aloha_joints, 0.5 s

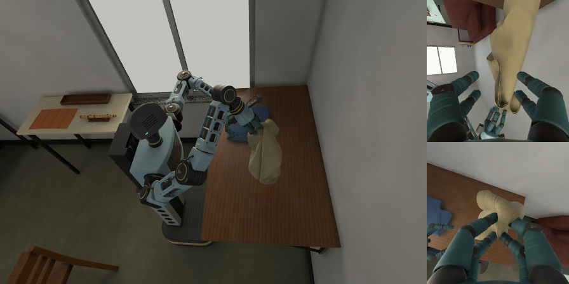R joints 130 2 -73 52 -94 108 -59, 520 -11 561, 53 0 -85, 28 -95 17, 0, tips 20 -5 131, 19 11 132, -19 8 132, -19 -7 132. L joints 86 90 -82 134 -25 22 27, 438 126 367, 44 -89 -13, 90 44 0, 62, tips 19 39 131, 19 -39 131, -19 -39 131, -19 39 131. Torso joints 690. Base. Camera 499 -617 1326, -16 57 -81, 99 9 -13
[1.508, 1.569, -1.439, 2.333, -0.435, 0.388, 0.470, 0.55, 0.019, 0.039, 0.131, 0.019, -0.039, 0.131, -0.019, -0.039, 0.131, -0.019, 0.039, 0.131, 2.269, 0.034, -1.279, 0.905, -1.643, 1.888, -1.022, 0.00, 0.020, -0.005, 0.131, 0.019, 0.011, 0.132, -0.019, 0.008, 0.132, -0.019, -0.007, 0.132, 0.690, 0.000, 0.000, 0.000]

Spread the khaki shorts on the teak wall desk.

[1.786, 1.404, -1.766, 2.414, -1.089, 0.069, 1.127, 0.39, 0.019, 0.029, 0.131, 0.019, -0.030, 0.131, -0.019, -0.030, 0.131, -0.019, 0.030, 0.131, 2.271, 0.034, -1.280, 0.907, -1.643, 1.888, -1.022, 0.00, 0.019, 0.020, 0.115, 0.019, -0.026, 0.106, -0.019, -0.027, 0.106, -0.019, 0.029, 0.105, 0.690, 0.000, 0.000, 0.000]
